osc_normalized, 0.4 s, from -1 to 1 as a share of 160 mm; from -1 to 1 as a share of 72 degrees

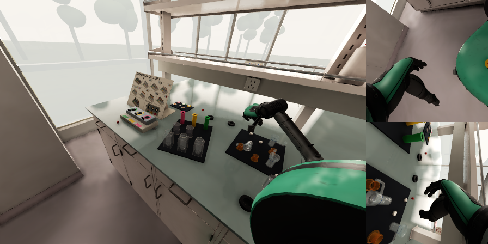R 381 -679 1015, -4 -70 -71, 100 -5 0, 47, tips 15 16 124, 23 77 125, 6 77 126, -10 40 66, -21 39 60. L 131 312 419, -13 16 -98, -99 7 14, 96, tips 15 12 123, 21 -106 124, 4 -106 125, -13 -107 122, -28 -104 102. Base. Head -32 28. Camera 121 -48 1344, 70 -47 -54, -53 -85 5

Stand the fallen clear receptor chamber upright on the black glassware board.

[-0.155, 0.034, -0.449, -0.004, -0.003, 0.189, 0.03, 0.000, 0.000, 0.000, 0.000, 0.000, 0.000, 0.000, 0.000, 0.000, 0.000, 0.000, 0.000, 0.000, 0.000, 0.000, 0.000, 0.000, 0.000, 0.000, 0.000, 0.000, -1.00, 0.000, 0.000, 0.000, 0.000, 0.000, 0.000, 0.000, 0.000, 0.000, 0.000, 0.000, 0.000, 0.000, 0.000, 0.000, 0.000, 0.000, 0.000, 0.000, 0.000]
